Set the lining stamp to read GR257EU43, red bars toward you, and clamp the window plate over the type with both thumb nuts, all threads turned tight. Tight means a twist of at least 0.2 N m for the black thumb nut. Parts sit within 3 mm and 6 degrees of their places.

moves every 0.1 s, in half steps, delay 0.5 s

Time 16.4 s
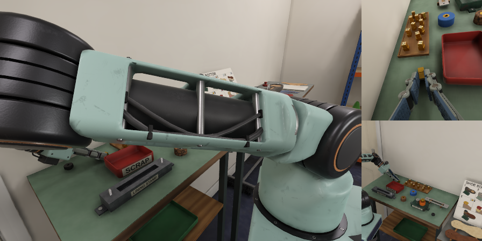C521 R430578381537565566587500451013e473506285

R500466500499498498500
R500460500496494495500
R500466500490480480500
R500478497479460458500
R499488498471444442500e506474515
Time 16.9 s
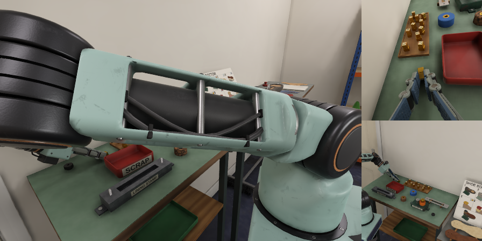C521 R430575381537565566587500451012e473505285

R499492498467438437500e506472518
R499494498466436436500e508470521
R500496497466436436500
R502498499465436434500
R499498498465436434500
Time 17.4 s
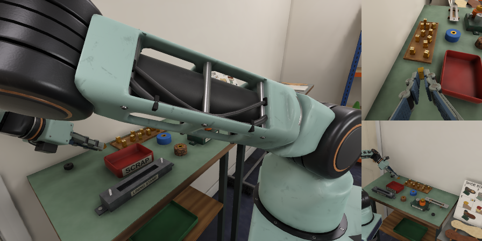C521 R430568381537565567593469479012e475497287

R499500498465436434500
R499500498466436436500
R499500498466436436500
R499500498467434435500
R500502497467434435500
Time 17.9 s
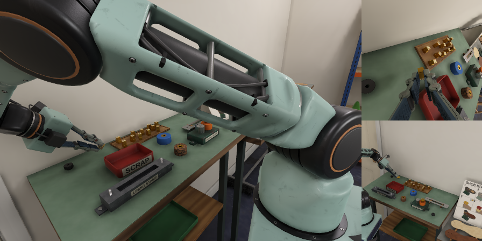C521 R430567380536565567549426546012e477489294

R500504497467436435500
R500506500466436433500
R499506498467436435500e501494519
R499510498472444444500
R502518499478460459500
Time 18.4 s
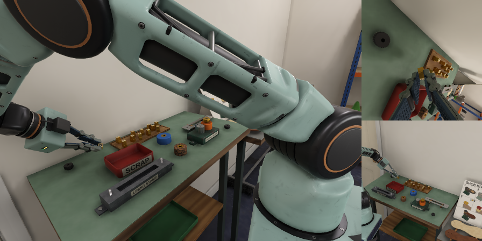C521 R430567380535565567466442574012e479484301

R500526500487476475500
R500528500496490491500
R499520498
hold
R500502500
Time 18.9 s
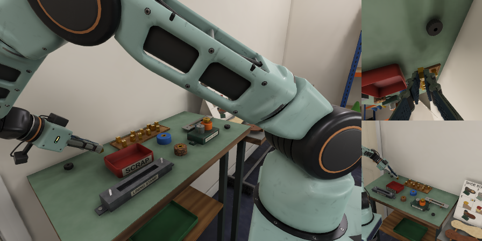C521 R430569379535565567415491552012e479483306

R500500500500500500500
hold
R500500500
R500504500
R500506500
R500508500
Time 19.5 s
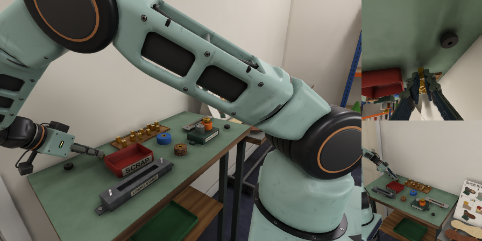C521 R430574379534565567411500546012e478485307

R500506500
R500506500
R500504500
R500504500
hold
R500500500
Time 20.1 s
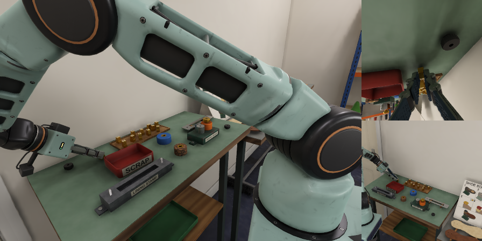C521 R430575379534565567411500546012e477485307

hold
hold
hold
hold
hold
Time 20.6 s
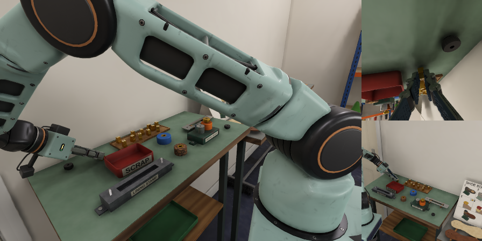C521 R430576379535565568411500546012e477486307

R500500500500500500510
hold
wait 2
R500492500
R500474500
R500460500499504506500
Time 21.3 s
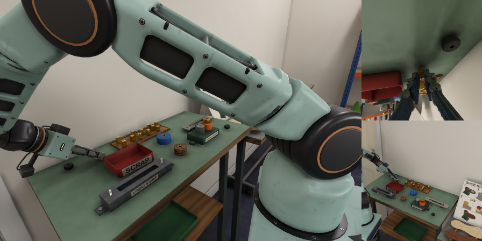C521 R430576379534565568411500546019e477486307

R501460502497512517500
R502468506494524529500
R501482509489538543500
R501492509486550552500
R501496509486554552500
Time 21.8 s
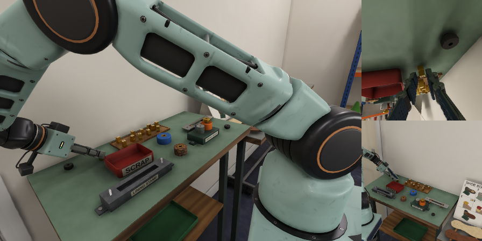C521 R430574379534565568411500546022e478484307

R500498507485556548500
R500500507483558545500
R503500508479558540500
R503502508477562536500
R500502507475564533500
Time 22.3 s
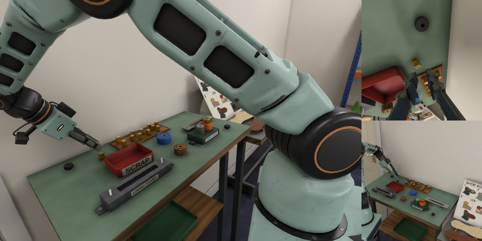C521 R430567381528580554431478569022e485475313

R499504508475562530500
R500504507476558525500
R502506506477548516500
R501508504483536510500
R501512502490522507500
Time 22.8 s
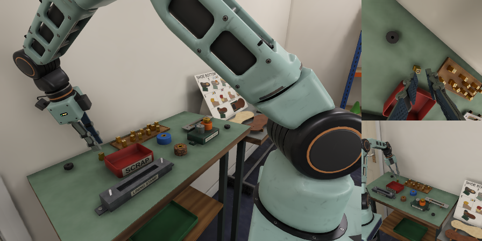C521 R431567383513596524497476597022e492468324

R500512500495510504500
R500506500498504501500
hold
R500500500
hold
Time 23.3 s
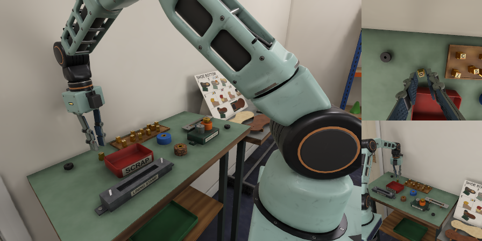C521 R431568385501600502543498590022e494468332

R500506500500498500500
R499514498500494500500
R499520498500494500500
R499522498
R500518500
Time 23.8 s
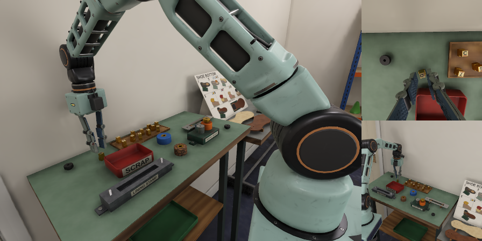C521 R431570385500600500546500589022e494468332

R500512500
R500506500500500500478
hold
hold
hold
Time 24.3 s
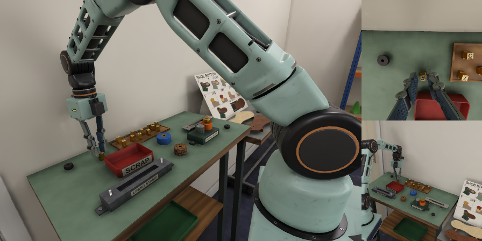C521 R430574384500600500543500590022e493469333

hold
hold
R501492502e499500491
R501474502e503494490
R506452491500510500500
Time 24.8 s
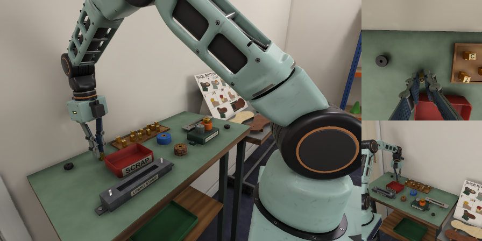C521 R430575384500600500543500590012e493470333

R520434476500530500500
R534432455500552500500
R547442436500576497500
R558458426499592498500
R561472421499598498500
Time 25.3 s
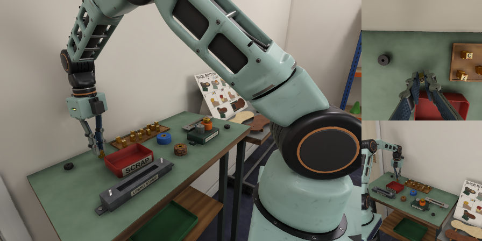C521 R431570384500600500546500589012e494468331

R561482421499596498500
R560490422499596498500
R559498425499594498500
R558508426499592498500
R552518432499584498500
